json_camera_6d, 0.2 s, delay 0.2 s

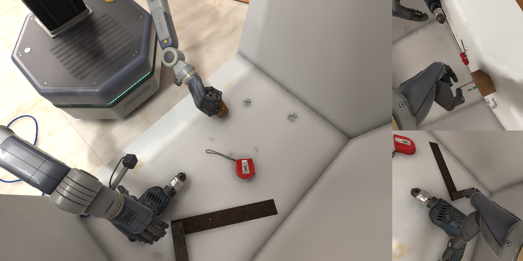R -151 221 584, -11 21 97, 76 65 -6, 96, tips 15 -37 106, 21 129 107, 4 131 108, -13 131 105, -30 122 87. L 93 -92 722, 95 25 17, 19 -93 33, 8, tips 18 -31 106, 18 -63 108, 7 -44 74, -10 -41 66, -22 -39 60. Camera 828, -2 -33 -94
{"right": {"position": [-0.151, 0.221, 0.584], "rotation": [0.640, -0.733, 0.230, 0.761, 0.646, -0.057], "gripper": 0.096, "thumb": [0.015, -0.037, 0.106], "index": [0.021, 0.129, 0.107], "middle": [0.004, 0.131, 0.108], "ring": [-0.013, 0.131, 0.105], "little": [-0.030, 0.122, 0.087]}, "left": {"position": [0.093, -0.092, 0.722], "rotation": [-0.237, 0.283, 0.930, 0.186, -0.926, 0.329], "gripper": 0.008, "thumb": [0.018, -0.031, 0.106], "index": [0.018, -0.063, 0.108], "middle": [0.007, -0.044, 0.074], "ring": [-0.010, -0.041, 0.066], "little": [-0.022, -0.039, 0.060]}}

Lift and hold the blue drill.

{"right": {"position": [-0.151, 0.227, 0.603], "rotation": [0.640, -0.734, 0.230, 0.761, 0.646, -0.057], "gripper": 0.096, "thumb": [0.015, -0.028, 0.114], "index": [0.021, 0.120, 0.115], "middle": [0.004, 0.121, 0.116], "ring": [-0.013, 0.120, 0.113], "little": [-0.028, 0.116, 0.093]}, "left": {"position": [0.093, -0.092, 0.722], "rotation": [-0.237, 0.283, 0.930, 0.186, -0.926, 0.329], "gripper": 0.008, "thumb": [0.018, -0.031, 0.106], "index": [0.018, -0.063, 0.108], "middle": [0.007, -0.043, 0.074], "ring": [-0.010, -0.041, 0.066], "little": [-0.021, -0.039, 0.059]}}
